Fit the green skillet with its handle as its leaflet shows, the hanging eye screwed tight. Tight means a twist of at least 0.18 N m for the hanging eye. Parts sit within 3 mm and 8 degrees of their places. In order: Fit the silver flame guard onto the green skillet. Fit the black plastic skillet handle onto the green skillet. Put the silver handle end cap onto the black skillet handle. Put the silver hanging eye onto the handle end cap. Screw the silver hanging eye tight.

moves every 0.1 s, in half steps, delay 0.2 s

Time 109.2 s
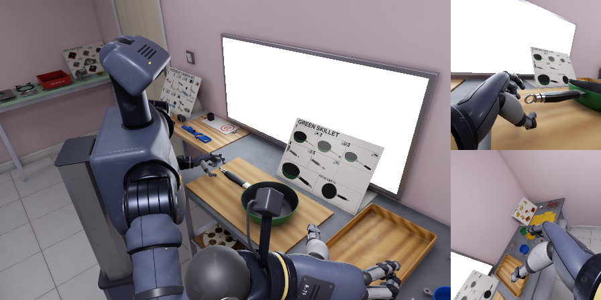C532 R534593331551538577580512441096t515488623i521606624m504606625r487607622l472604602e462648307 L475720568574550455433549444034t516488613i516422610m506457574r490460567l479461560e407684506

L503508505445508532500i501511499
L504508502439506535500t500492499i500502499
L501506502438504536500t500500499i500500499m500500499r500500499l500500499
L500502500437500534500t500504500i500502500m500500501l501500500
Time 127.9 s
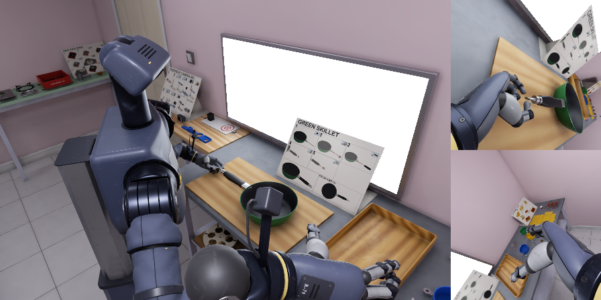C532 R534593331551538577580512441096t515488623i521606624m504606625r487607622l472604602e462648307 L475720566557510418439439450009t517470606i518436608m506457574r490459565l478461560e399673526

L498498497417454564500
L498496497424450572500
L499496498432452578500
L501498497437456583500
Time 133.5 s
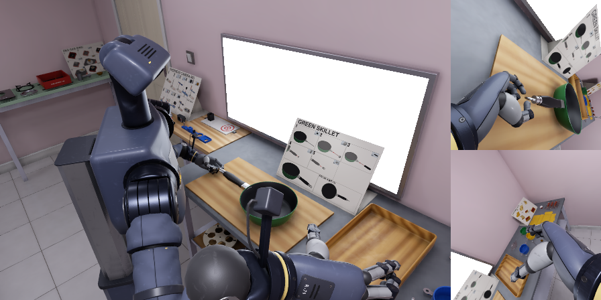C532 R534593331551538577580512441096t515488623i521606624m504606625r487607622l472604602e462648307 L474720566558509419441436451009t518470606i518436607m507456574r490459565l478461559e399673527

L498498497418452566500
L501496497424450572500
L501496497432452578500
L502498499440456583500i500499500
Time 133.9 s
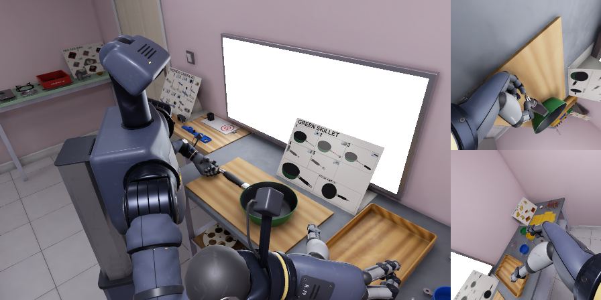C532 R534593331551538577580512441096t515488623i521606624m504606625r487607622l472604602e462648307 L475719567578497438485402486008t518470606i518437607m507457574r490460566l478461559e393669528

L507496496442462589500
L510496494445466594500
L512496493457474585500
L510496497468482569500
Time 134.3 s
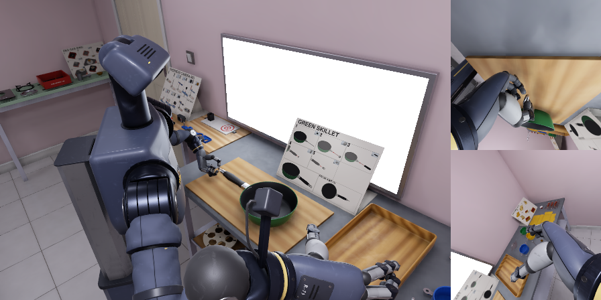C532 R534593331551538577580512441096t515488623i521606624m504606625r487607622l472604602e462648307 L476720566585534461549422539009t518470606i518436607m507456574r490460566l478461559e392656543

L505496497482490540500
L502498499495496515500
hold
L498498501500500500500
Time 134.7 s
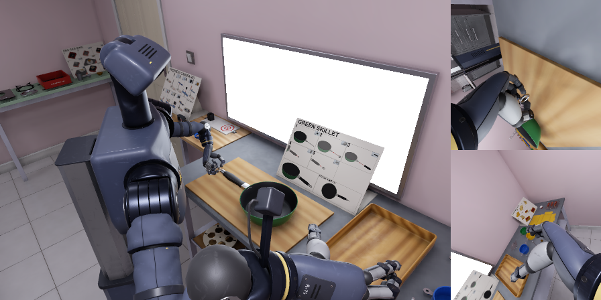C532 R534593331551538577580512441096t515488623i521606624m504606625r487607622l472604602e462648307 L477720565574555461567449554009t518470606i518436607m507456574r490460566l478461559e401651551

hold
hold
L507500492t500497500i500503500
L511500487t500495500i500504500e501498502
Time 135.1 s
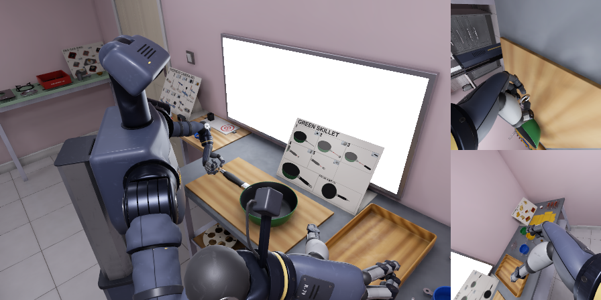C532 R534593331551538577580512441096t515488623i521606624m504606625r487607622l472604602e462648307 L477720566574555461567449554009t518470606i518436607m507456574r490460566l478461559e401651551

L511498491i500504500
L509494499501500497500i501505500
L505494501505502488500i501505500
L501498502511506475500t500499500i501505500
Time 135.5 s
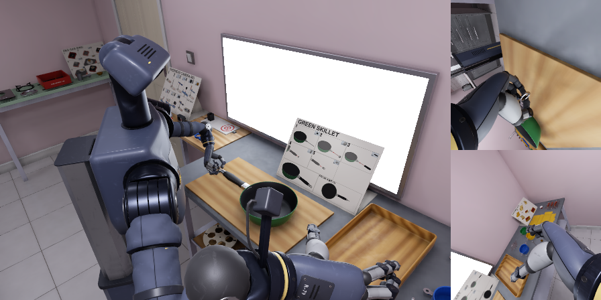C532 R534593331551538577580512441096t515488623i521606624m504606625r487607622l472604602e462648307 L479720564574555461567448554003t518466606i518440608m507456574r490460566l478461559e401651552

L497500499522514450500t500498500i500505500
L494498497535520424500t500498500i500505500
L491500496545528414500t500497500
L491500496553532412500t500497500
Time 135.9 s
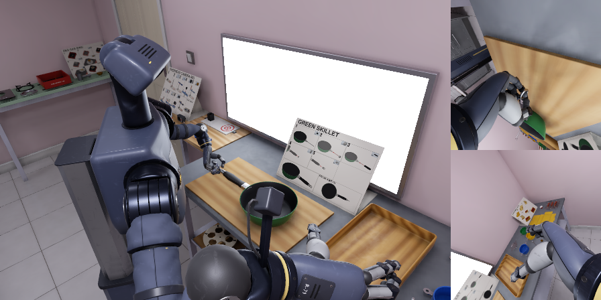C532 R534593331551538577580512441096t515488623i521606624m504606625r487607622l472604602e462648307 L480719564584538461553426542000t518464606i519446608m507456574r490460566l478461559e396653547

L495502499557538414500t500496500
L496504500561544418500t500499499i501503499
L497506499570548425500t500495496i501507495m500500498r500499498l501500498
L496506498578548432500t501495496i502508495m500500497r500500497
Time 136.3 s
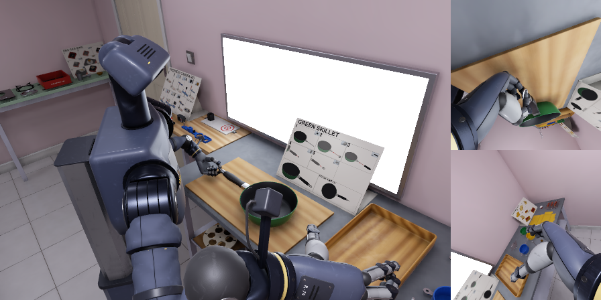C532 R534593331551538577580512441096t515488623i521606624m504606625r487607622l472604602e462648307 L478717563584500446499400499000t518461607i519447608m507456574r490460566l478461559e388665530

L497506499586544437500m500500497l501500497
L496504500592540440500t501494497m500500497r500500497
L498504501598530441500t501492496i500507496m500500497r500500497l501500498
L498504501599522443500t501491495i499508495m500500497r500500497l501500498
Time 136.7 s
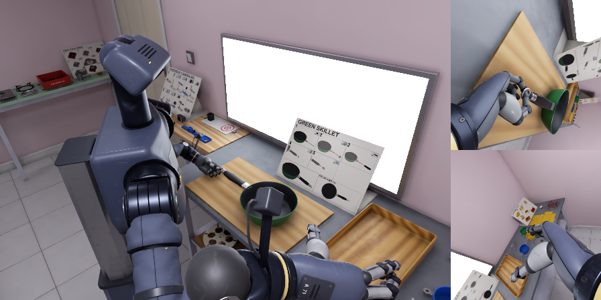C532 R534593331551538577580512441096t515488623i521606624m504606625r487607622l472604602e462648307 L477719561560504420446429455000t518460605i522451606m507456571r490460563l479461557e395673524

L498504501603512446500t501490494i500509494m500500497r500500497l500500498
L501502502605504449500t502489494i502510494m500500497l500500498
L504500502606492451500m500500497r500499497l500500498
L501498502604484452500i502511493m500500497l500499498
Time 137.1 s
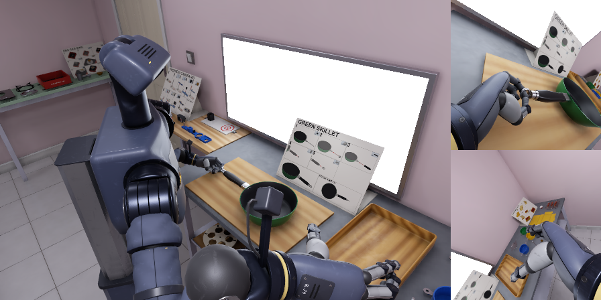C532 R534593331551538577580512441096t515488623i521606624m504606625r487607622l472604602e462648307 L476722562558539429423500436000t517460606i520450607m507456567r490460560l479460554e399679515

L500498500587480459500m500499498l500499498
L500500500567480468500t502488493m500499498r500499499
L500502500540486482500l500499499
Lr499499499
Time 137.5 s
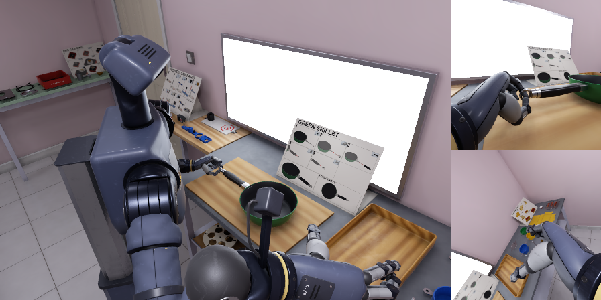C532 R534593331551538577580512441096t515488623i521606624m504606625r487607622l472604602e462648307 L478722564581553476442567453000t517460606i520451607m507456564r490459557l479460552e409686497

Lt502489494i502509494r499499499l500499499
Lr499499499
L498500501500500500500
Lr500499500
hold
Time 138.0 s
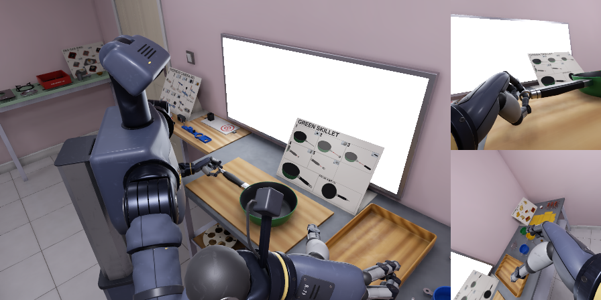C532 R534593331551538577580512441096t515488623i521606624m504606625r487607622l472604602e462648307 L478722564584552481446572456000t517460606i519451607m507455563r490458556l478458551e410687495

L501500502487506505500t502492495i501505495m500500502r500500501l500501501
L502498503471512514500t501501499i499495499m500503504r500503503l501503503
L503496505453516522500t501509501i499487500m500501506r500503506l501502507
L505498504435518531500t500511502i498487501m499500509r500501508l501501507
L500500507418518538500t500509502r500500506
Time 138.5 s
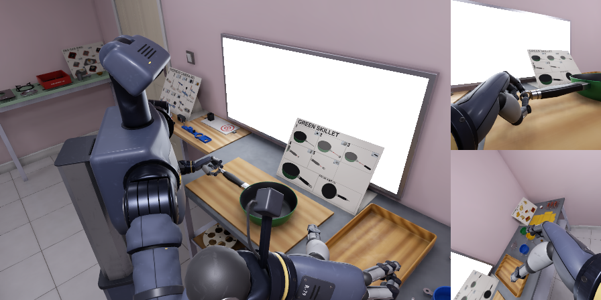C532 R534593331551538577580512441096t515488623i521606624m504606625r487607622l472604602e462648307 L478722564577554465436557448000t517462605i519446607m507457567r490460559l478461554e406685500

L493502511408512544500t500504500m500500505l500500502
L489500513401504548500m500500502r500500502l500500501e473462582
L486500512398496552500
L488500511400486555500
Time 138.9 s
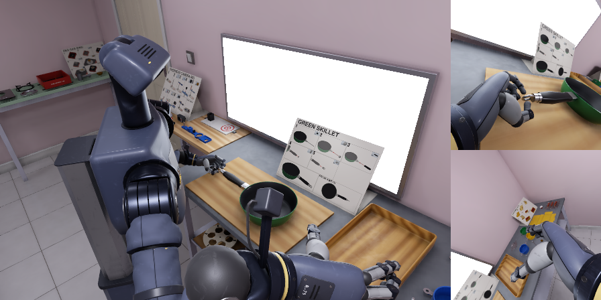C532 R534593331551538577580512441096t515488623i521606624m504606625r487607622l472604602e462648307 L477721565559541430423504437009t517470607i518436608m506457574r490460565l478461559e402681513

L491500508402478559500
L494498501407468558500
L497498499410460561500
L499498498417454564500
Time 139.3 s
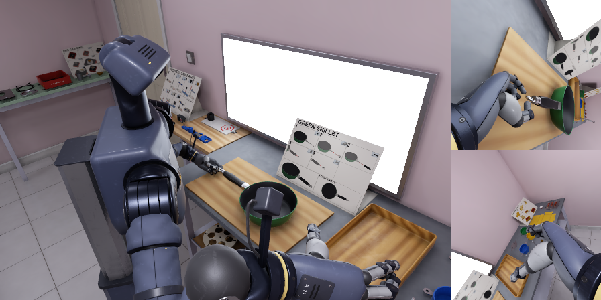C532 R534593331551538577580512441096t515488623i521606624m504606625r487607622l472604602e462648307 L474720566561503421449425458009t518470607i518436608m506457574r490460566l478461559e397672527

L501496497423450570500
L501496497431452577500
L501496497437456583500
L505496497442460589500i500499500e500436572
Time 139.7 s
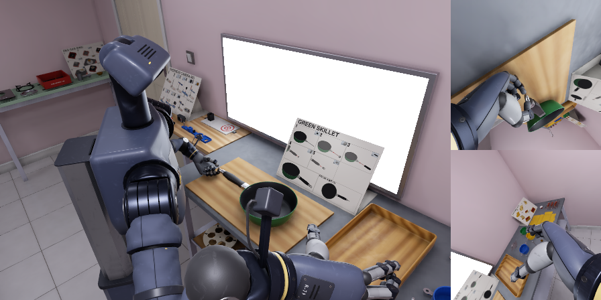C532 R534593331551538577580512441096t515488623i521606624m504606625r487607622l472604602e462648307 L475719566583499444497400496009t518470607i518437608m506457574r490460566l478461559e391667529

L510496494445464594500
L510496494454472589500
L509496495466480573500
L505496497480488546500
